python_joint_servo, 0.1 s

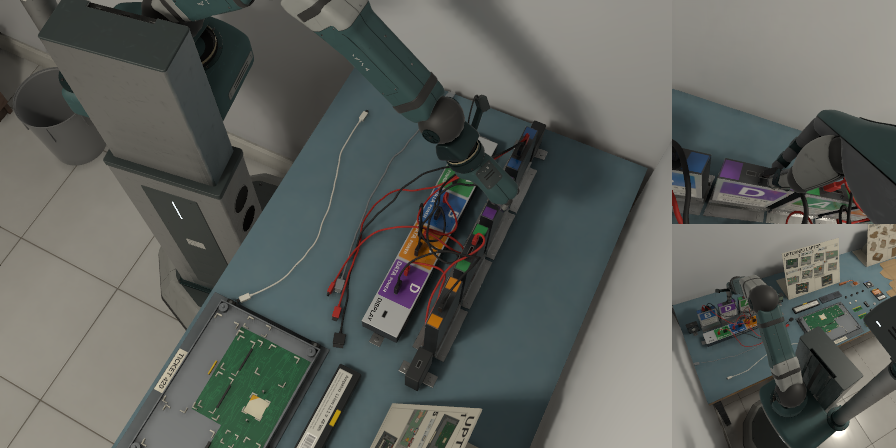R joints 100 42 90 13 23, -22 -653 178, 23 -4 -97, -47 -88 -8, 0, tips 11 34 126, 17 51 126, 7 45 66. Torso joints 686. Base. Camera -722 -698 1431, 39 22 -89, 35 -93 -7
arm.servo_j([1.737, 0.739, 1.564, 0.233, 0.405])
arm.gripper.move(0.000)
arm.move_thumb(0.011, 0.034, 0.126)
arm.move_index(0.017, 0.051, 0.126)
arm.move_middle(0.007, 0.045, 0.066)
torso.move(0.686)
base.move(0.000, 0.000, 0.000)

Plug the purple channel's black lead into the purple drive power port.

arm.servo_j([1.728, 0.740, 1.564, 0.215, 0.302])
arm.move_thumb(0.016, 0.049, 0.122)
arm.move_index(0.018, 0.043, 0.123)
